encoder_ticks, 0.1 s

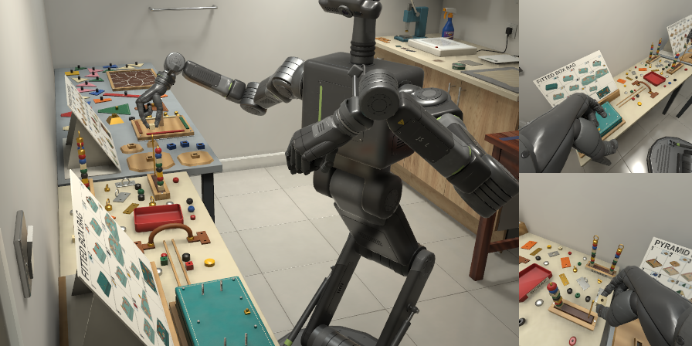R joints -39 52 75 90 86 -82 -3, 230 -655 205, 17 35 -92, 90 -44 0, 6, tips 15 31 124, 16 59 125, 7 45 63, -10 42 56, -22 42 51. L joints 74 52 -39 99 103 -91 15, 429 201 376, -27 -28 -92, -76 65 2, 29, tips 15 -16 124, 15 -78 125, 6 -44 74, -10 -41 66, -22 -39 59. Torso joints 344. Base. Camera 1232 872 826, -64 -65 -41, -71 70 1
1601,2643,2905,3072,3029,1116,2016,6,15,31,124,16,59,125,7,45,63,-10,42,56,-22,42,51,2896,2640,1609,3175,3220,1009,2213,29,15,-16,124,15,-78,125,6,-44,74,-10,-41,66,-22,-39,59,344,0,0,2048

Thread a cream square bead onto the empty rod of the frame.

1603,2642,2900,3078,3028,1120,2022,0,16,45,120,18,45,120,7,44,64,-11,43,56,-22,42,51,2896,2640,1609,3175,3220,1009,2213,30,15,-16,124,15,-77,125,6,-43,74,-10,-41,65,-21,-39,59,344,0,0,2048
